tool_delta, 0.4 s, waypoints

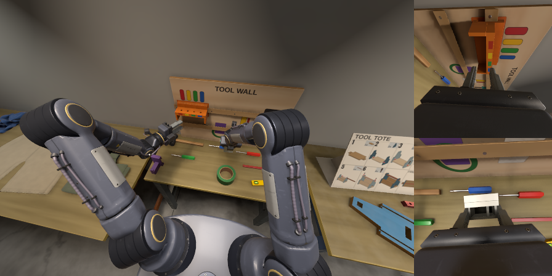R 133 661 510, 5 91 42, 99 0 -11, 57. L -145 517 538, 61 10 79, 13 -99 3, 31. Base. Camera 1548, 0 76 65, 100 0 0

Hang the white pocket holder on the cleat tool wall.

R554571487497501507490 L504443435540475536500 B500500500
